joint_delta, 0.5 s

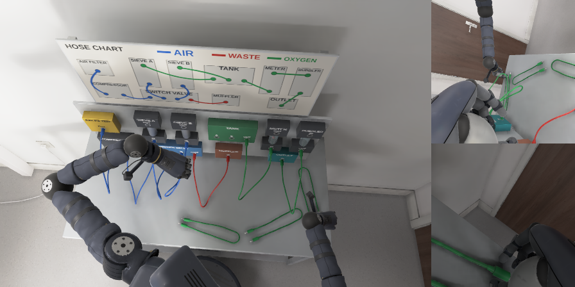R joints 42 44 -63 85 18 -76 108, 591 -336 18, 15 9 -99, 53 -85 0, 14, tips 15 27 124, 15 67 125, 6 43 75, -10 40 66, -21 39 60. L joints 60 77 -39 126 115 -70 -61, 410 229 369, 42 -8 -90, 18 98 -1, 19, tips 15 -23 124, 15 -71 125, 6 -43 74, -10 -41 66, -21 -39 59. Torso joints 815. Base. Camera 116 -62 1442, 37 20 -91, 46 -89 -1

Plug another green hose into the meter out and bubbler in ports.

R496497500495496504504501t500500500i500500500m500500500r500500501l500500501 L500499500500500499501500t500500500i500500500m500500500r500500500l500500499 B500500500
